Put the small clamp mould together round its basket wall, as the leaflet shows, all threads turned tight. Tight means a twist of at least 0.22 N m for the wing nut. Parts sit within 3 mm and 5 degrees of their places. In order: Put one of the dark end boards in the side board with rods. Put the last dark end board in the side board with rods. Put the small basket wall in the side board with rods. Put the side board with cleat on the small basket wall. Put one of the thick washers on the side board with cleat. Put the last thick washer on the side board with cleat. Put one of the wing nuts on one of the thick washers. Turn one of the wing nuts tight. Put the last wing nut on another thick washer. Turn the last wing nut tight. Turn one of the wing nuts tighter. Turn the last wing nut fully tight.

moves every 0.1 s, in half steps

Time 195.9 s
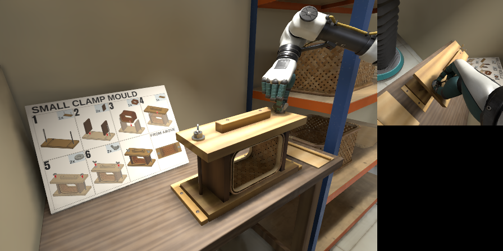C521 R568543393500600500431500428004t515532624i516559625m506544570r491540562l479540556e644511368

R498498500500536500500m500500497r500500497l501501498
R498498500500542500500t505538481m500500497l500500498
R498498500502544502500m500500497r499500497l500500498
R498498500502544502500
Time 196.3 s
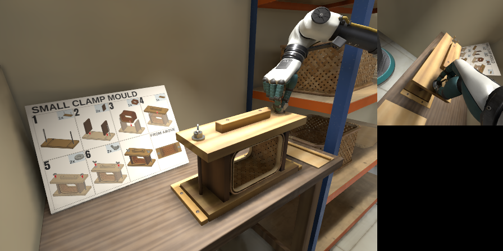C521 R568543393500600500414500448004t510533624i517559625m507544566r490540559l479540554e652510368

R498498502502546500500t510537481m500500497r500501497l500500498
R496498502500544500500t513537482r500501498l500501498
R496496502500546500500
R496496502500544500500t517537482m500501498r500501499l500501499
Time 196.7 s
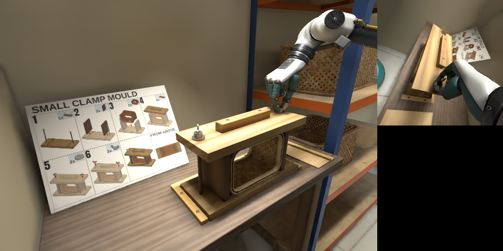C521 R568543393500600499403500474003t507533623i517559625m507544564r490541557l478541552e660508367

R498496502502538500500
R498496502502530500500
R498496500502522500500t517537481r499502499
R500496500502518500500
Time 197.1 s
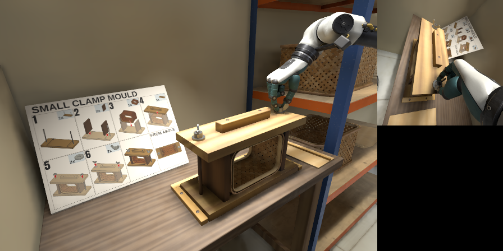C521 R568543393500600500400500491004t509533623i517559625m507545562r490543556l478542551e663508366

R500496502502516500500
R500496502502516500500t518538481
R500496500502516500500
R500496500500516500500
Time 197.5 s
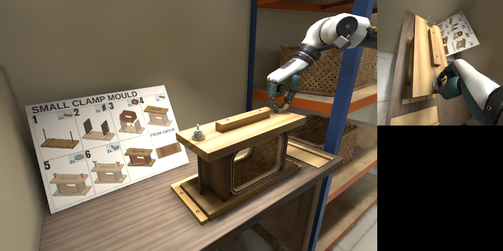C521 R567543393500600500400500500004t510533624i517559625m507545562r490543556l478542551e664509365

R500496500500516500500
R500496500500516500500t518538480i506466481
R502496500502516498500
R502496500502516498500
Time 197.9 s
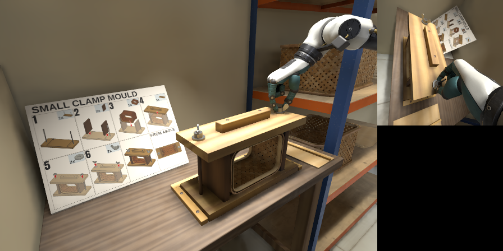C521 R567543393500600500400500509005t512533624i517560625m507545562r490543556l478542551e665510364

R502498500502516498500
R502498500500516500500t517538480i507467482
R502496498500516500500
R504496498500516500500
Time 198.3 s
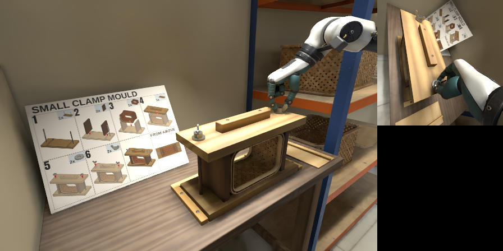C521 R567543394499600500402499518005t516533624i516560625m507545562r490543556l478542551e664512362

R502498498500518498500
R502496496500518498500
R502496496500516498500
R504498496500516500500
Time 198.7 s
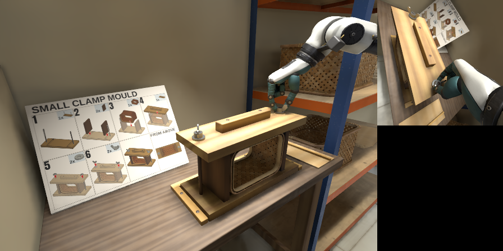C521 R567543394500600500404500528005t517533624i516560625m507545562r490543556l478542551e663515360

R502496498500516500500
R502496498500516500500t512538480
R502496496500516500500
R500496496500496500500
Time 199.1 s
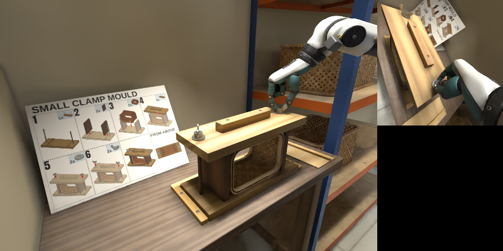C521 R567543393499600500407499536005t516533624i516560625m507545562r490543556l478542551e662517358

hold
R500496498
hold
hold
R500496496500508500500
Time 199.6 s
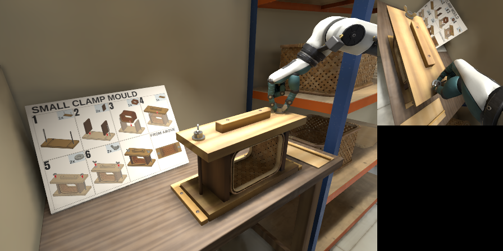C521 R567543394500600500405500531005t517533624i516560625m507545562r490543556l478542551e663516359

R500496498502514500500
R500496496502518500500
R500496498500518498500
R500496498500518500500
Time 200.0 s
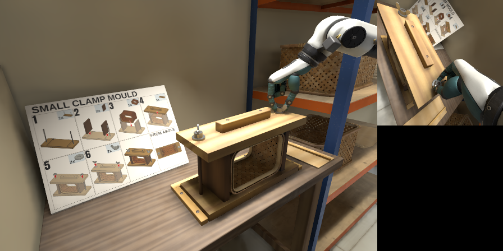C521 R567543393500600500408500540005t516533624i516560625m507545562r490543556l478542551e661519356

R502496498500516500500
R502496498502514500500
hold
R500496498500508498500
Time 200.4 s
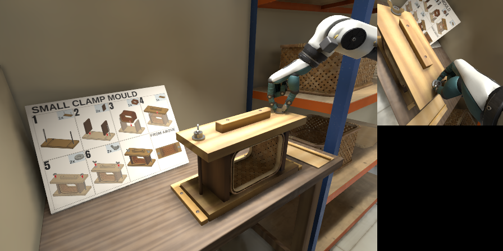C521 R567543393500600500411500546005t515533624i516560625m507545562r490543556l478542551e660521354

hold
R502496498500506500500
R502496498
hold
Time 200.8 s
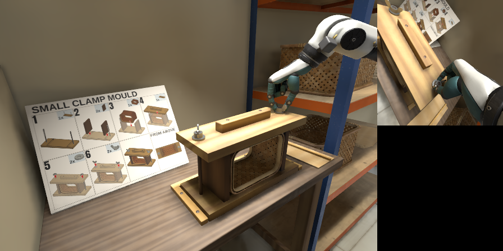C521 R567543393500600500412500547005t515533624i516560625m507545562r490543556l478542551e659521354

R502496498500504500500
hold
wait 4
R502496498500492498500t507520493i503482493
R502496498500480498500t500499500i500499500
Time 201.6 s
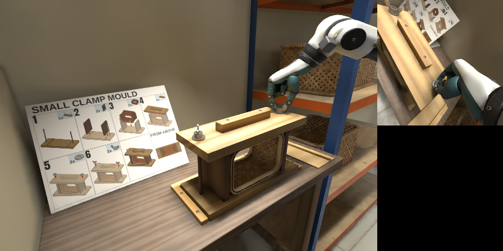C521 R567543393500600500412500547005t515533624i516560625m507545562r490543556l478542551e659521354

R500496500502472498500t500498500i500502500
R500496500502468500500t500496500i500503500
R500498498500470500500t500490500i500509500m500500502r500499502l500499502
R500498498500472500500t499485499i499516499m500499507r501496503l500499503
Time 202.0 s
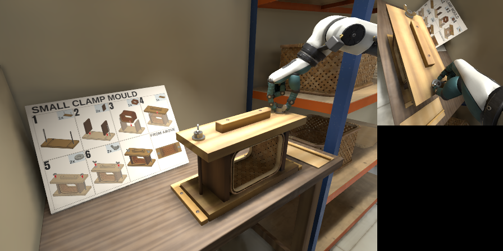C521 R568543394500600501404500529013t515527624i515565626m507545563r490543556l478541551e662516359

R500498498500478500500t500489500i500511500m500500507r500499505
R498494498500482500500t500496500i500504500m500500506r500499503l501499505
R498478496500488500500m500500505r500500506
R496458496500496500500m500499504r500499505l501499504
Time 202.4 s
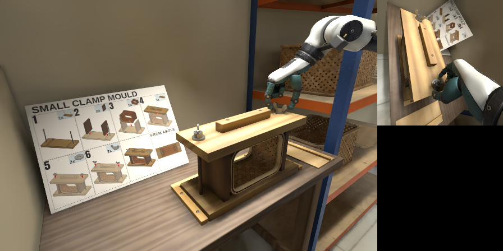C521 R568542394501600501401501517027t515518624i515576625m507544571r490541562l478540557e664512362

R488444501500504500500r500500504
R479442508500512500500m500500502r500500502
R463452517500518500500l500500501
R453464520500522502500
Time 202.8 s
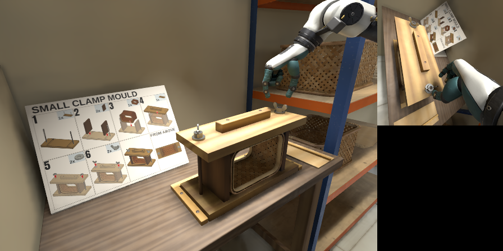C521 R564532395500600501403500522026t515518624i515575625m507544574r490540566l479539559e658512365

R455478517500518502500
R467486513500512500500
R482492507
hold
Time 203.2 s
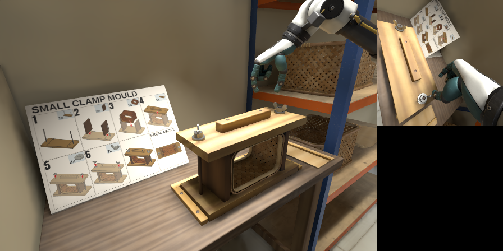C521 R557529398500600500405500531026t515518624i515575625m507544574r490540566l479539559e644518361

hold
hold
R500496496
B500503500
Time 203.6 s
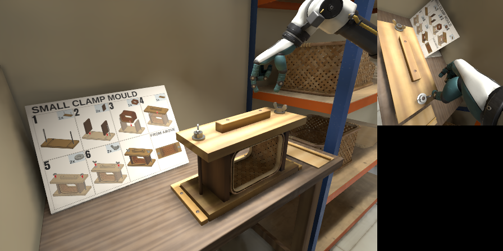C521 R558529398500600500405500531026t515518624i515575625m507544574r490540566l479539559e644518361

B499511500
B498523500
B497536500
B496546500
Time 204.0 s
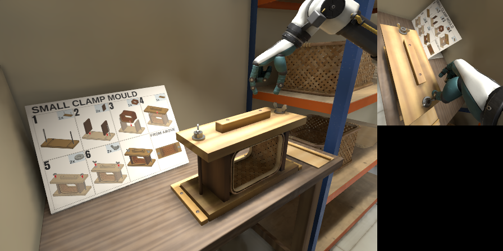C521 R555530392500600500405500531026t515518624i515575625m507544574r490540566l479539559e640519353

B495555500
B494559500
R502498502500502500500 B494561500
B494560500
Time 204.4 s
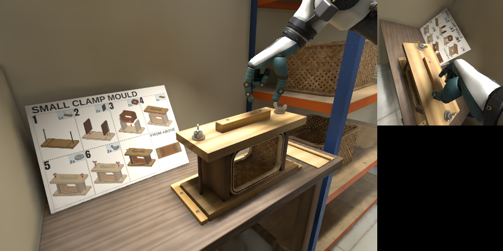C521 R544529368500600500405500531026t515518624i515575625m507544574r490540566l479539559e631519331

B495557500
B495551500
B496543500
B497532500
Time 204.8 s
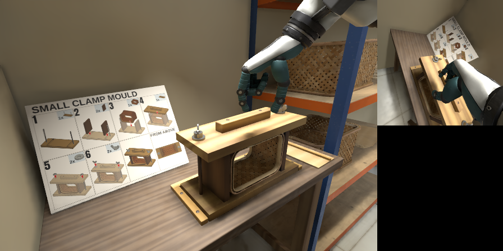C521 R536529348500600500405500532026t515518624i515575625m507544574r490540566l479539559e623518312

B498520500
hold
hold
hold
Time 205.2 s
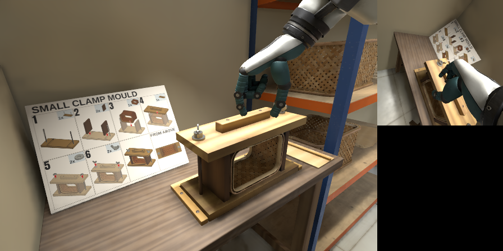C521 R534529343500600501405500532026t515518624i515575625m507544574r490540566l479539559e621518307

hold
hold
hold
hold
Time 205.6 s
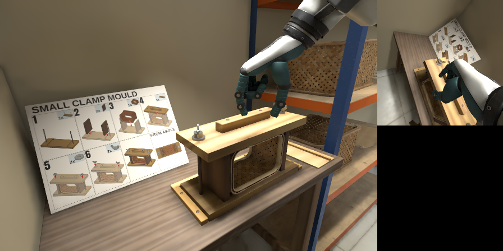C521 R534529344500600500405500532026t515518624i515575625m507544574r490540566l479539559e620519307

hold
hold
hold
hold
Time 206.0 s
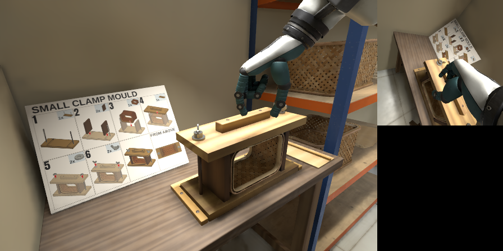C521 R534529344500600500405500532026t515518624i515575625m507544574r490540566l479539559e621518307

R496496498
R478496506500506500500
R455496515500514502500
R426496526500524502500
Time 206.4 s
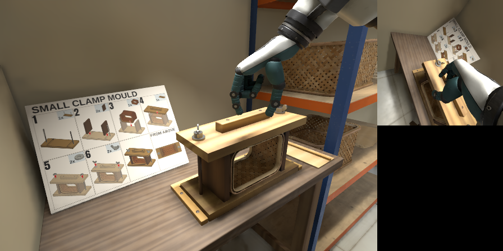C521 R531529346499600500407499536026t515518624i515575625m507544574r490540566l479539559e614520305

R404496533500530500500
R394498534500534498500
R396500530502534498500
R415512522502530500500
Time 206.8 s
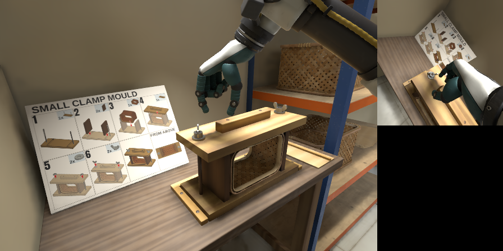C521 R512530352500600499416500554026t515518624i515575625m507544574r490540566l479539559e586520296

R437522515502524500500
R465530509502516500500
R484526505502510500500
R498518500
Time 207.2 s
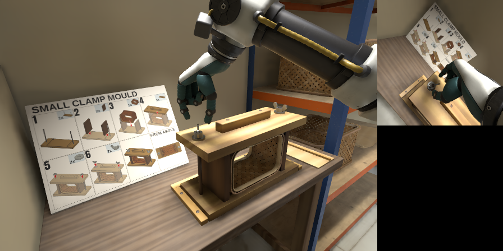C521 R503535355500600500423500563026t515518624i515575625m507544574r490540566l479539559e576518292

hold
hold
hold
R502502498502496500500
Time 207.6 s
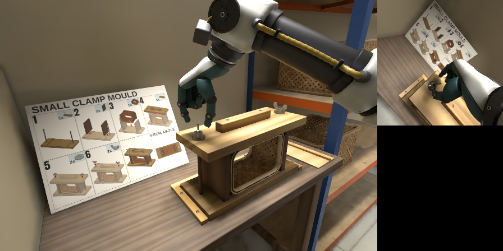C521 R503536355500600500423500564026t515518624i515575625m507544574r490540566l479539559e577518291

R502510498502492500500
R502522498502492500500
R500528496
R500528496
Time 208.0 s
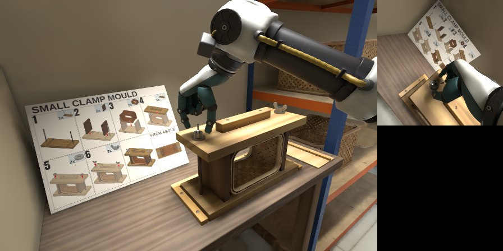C521 R503541355500600501421500561026t515518624i515575625m507544574r490540566l479539559e578520291

R502522496
R502512498
hold
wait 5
R502494496
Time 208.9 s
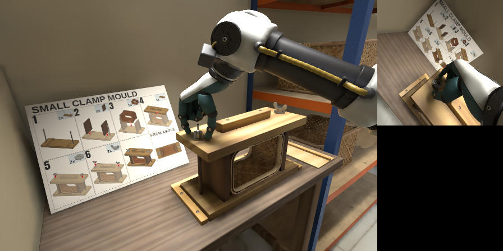C521 R503544355500600501421500561026t515518624i515575625m507544574r490540566l479539559e579520290

hold
hold
R500496498
hold
Rt500505500i500495500
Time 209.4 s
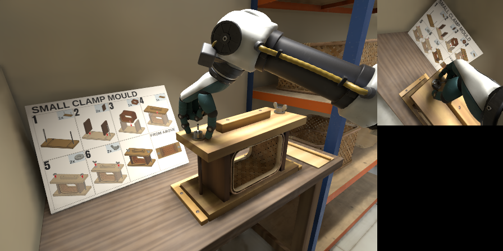C521 R503543355500600501421500561026t515518624i515575625m507544574r490540566l479539559e579520290

hold
Ri500495500
Rt500504500i500495500
Ri500495500
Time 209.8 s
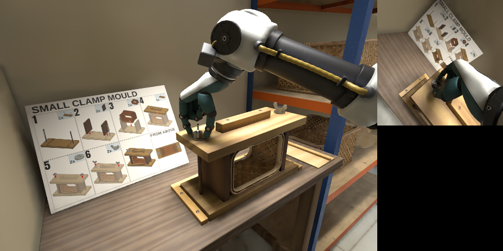C521 R503543355500600501421500561018t515523624i515569626m507544574r490540566l479539559e579520290

Rt500503500i500495500
Rt500504500i500495500
Ri500494500
Rt499504500i500494500
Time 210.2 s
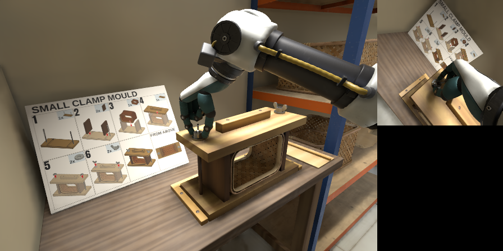C521 R503543355500600501421500561011t516527624i515563626m507544574r490540566l479539559e579520290

Rt499504500i500494500
Rt500504500i500499499
Rt501506498i502491497
Rt502520493i504477491m500500497r500500498l500500498
Rt504533485i507465482r500500497
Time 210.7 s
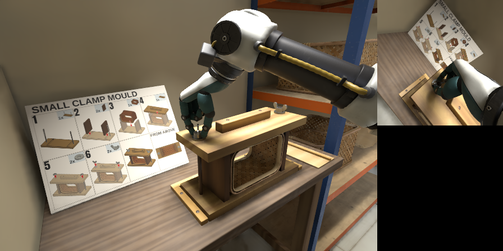C521 R503543355500600501421500561007t515530624i515560626m507544574r490540565l479539559e579520290

R502496498500508500500t505536483i508462479m500500497l501500497
R502496498498522500500m500500497r500500497
R502496498498536500500m500500497r500500497l501501498
R502496498500542500500m500500497l501501498
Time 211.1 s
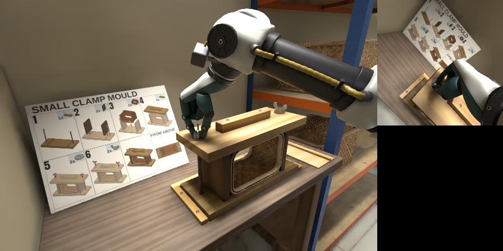C521 R503543355500600500428500570005t512531624i516559625m507544570r490540562l479540556e577520288

R502496498500544500500m500500497r500500497l500500498
R504496498500544500500t510536483m500500497l500500498
R504496500500544500500
R504496498500544500500t514536483m500500497r500501498l500501498
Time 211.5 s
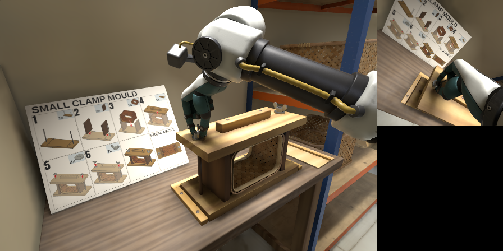C521 R503543355499600500450500587005t508532623i517558625m507544566r490540559l479540553e573520284

R504496498500544498500
R506496498500544498500
R508496499502538498500t515536482i506465480m500501498r499501499l500501499
R506496500502528498500
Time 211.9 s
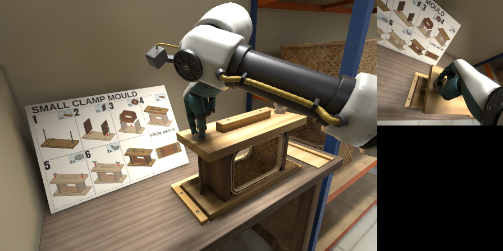C521 R502543355499600500475500597004t507532623i518557625m507544564r490541557l478541552e569518282

R506496500500520498500t519536482i506466480r500501499l500501499
R506496500500518498500
R508496497500516498500
R502496496500496500500t522537482i506467481r500501499
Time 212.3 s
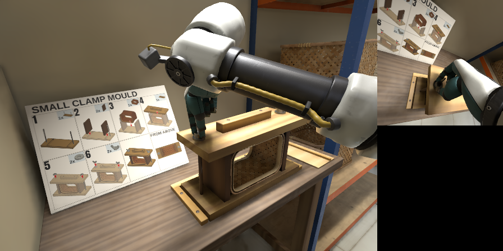C521 R502543355499600500485500599004t505532623i518556625m507545563r490542556l478542551e567517281

hold
Rt524537481
R502496498500502498500
R502496498
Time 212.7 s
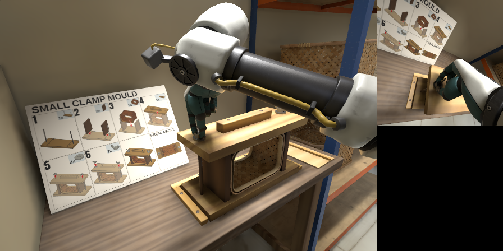C521 R502543355498600500481499598004t506532623i517556625m507545563r490543556l478542551e568518281

R504496498500500498500t516526491i503478490
R508496499500488496500t504506499i500494498
R512496499500478494500t500498500i500501500
R512496499502472494500t500497500i500503500
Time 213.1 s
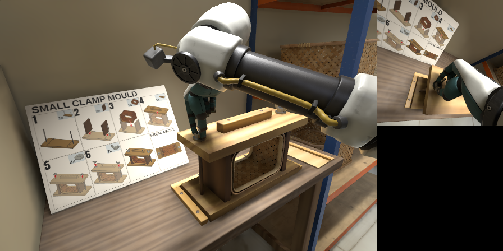C521 R503543355499600500474500597007t506529623i517558625m507545563r490543556l478542551e569518282

R510498497502470496500t501495500i500507500m500500501r500500501l500500501
R506498496500470498500t505483500i499520499m500499505r500500503l501498503
R502496496500472500500t507479501i499531498m500499506r500499504l501497504
R500496498500478500500t506484501i498523499m500500506r500498507l500499503
